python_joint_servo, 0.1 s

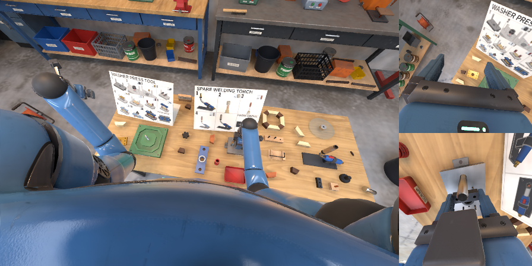R joints -7 6 86 0 -91 -84, 470 -169 73, 0 0 -100, 100 1 0, 58. L joints 48 20 127 0 -107 150, 420 588 427, 43 48 -77, 38 -87 -32, 94. Torso joints 838. Base. Camera 91 10 923, 43 7 -90, 17 -99 0
right.servo_j([-0.121, 0.103, 1.494, -0.003, -1.596, -1.460])
right.gripper.move(0.058)
left.servo_j([0.830, 0.342, 2.221, -0.005, -1.867, 2.619])
left.gripper.move(0.094)
torso.move(0.838)
base.move(0.000, 0.000, 0.000)

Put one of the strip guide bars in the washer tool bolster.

right.servo_j([-0.119, 0.104, 1.483, -0.003, -1.585, -1.462])
right.gripper.move(0.048)
